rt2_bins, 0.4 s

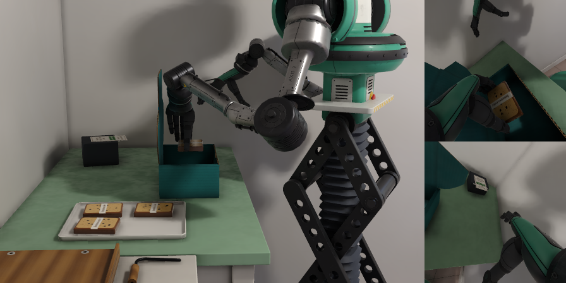R 405 -110 173, 1 -1 -100, 100 9 1, 96, tips 15 -36 106, 21 130 107, 4 130 109, -13 131 105, -31 125 83. L 361 197 124, -1 -1 -100, -51 86 -1, 87, tips 14 7 124, 21 -94 126, 4 -95 126, -12 -94 122, -28 -105 102. Base. Camera -393 1464 460, 46 -86 -22, -88 -47 0

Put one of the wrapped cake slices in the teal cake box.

0 128 128 128 128 128 128 0 128 128 128 128 128 128 128 128 128 128 128 128 128 128 128 128 127 117 128 128 128 64 128 128 128 128 128 128 128 128 128 128 128 128 128 128 128 128 128 128
